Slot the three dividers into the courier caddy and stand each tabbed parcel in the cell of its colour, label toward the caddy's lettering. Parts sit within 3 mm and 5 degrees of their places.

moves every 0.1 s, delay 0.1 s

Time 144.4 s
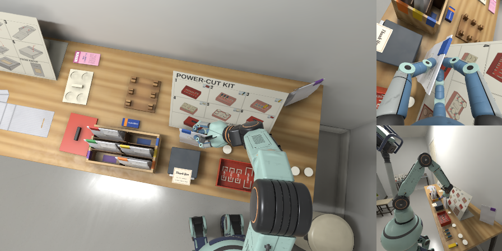C578 R510762299436574518525499597015t500485648i513508647m487509648e544644239

Ri499499499m506495499
Rm506495499
hold
hold
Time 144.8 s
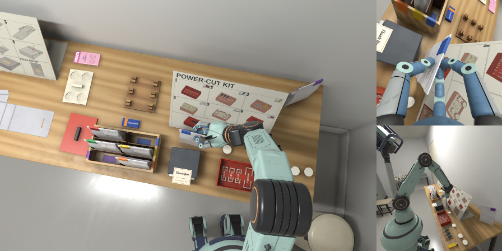C578 R510762299436574518526499597011t500482647i511506646m492506648e544644239

Rt500506497i494497497m506495495
Rt500511495i488493494m511492492
Rt500514494i486492492m514490490
hold
R500498500
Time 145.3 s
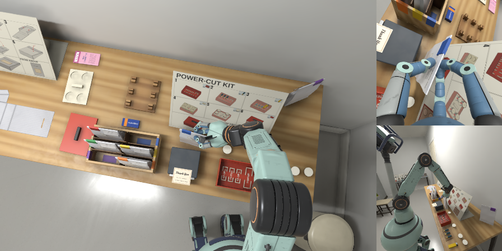C578 R510762299436574518526499597005t500484646i507504645m495505646e544644239

R500488500
R500475500
R498463499
R495455500
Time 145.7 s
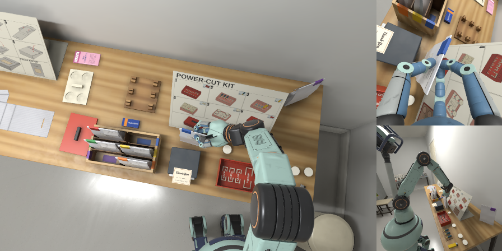C578 R510755299436574518526499597005t500484647i507505645m495505646e543638233

R488453500501500501500
R480454500501499501500
R472459500500498500500
R465462500500496500500
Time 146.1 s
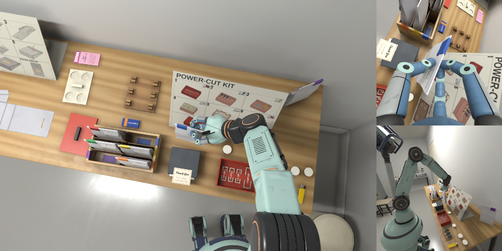C578 R505737298435574518525498597005t500484647i507505645m495505646e541632223

R459467500501495501500
R456473500500496501500
R454477500500496501500
R453479499501496501500
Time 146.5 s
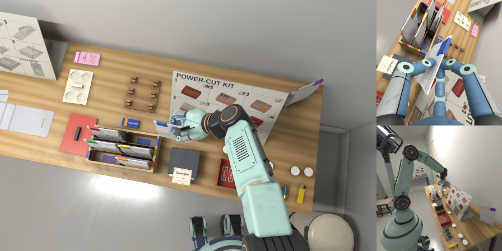C578 R487722298434574515520498598005t500484647i507505645m495505646e536629217

R452481499501496501500
R452484499501496501500
R455495500
R461507500500498501500
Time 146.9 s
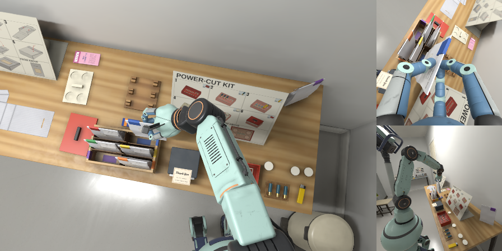C578 R467714298433574512514497599005t500484647i507505645m495505646e530629216

R478525499
R493538500
R501537500
R501528500
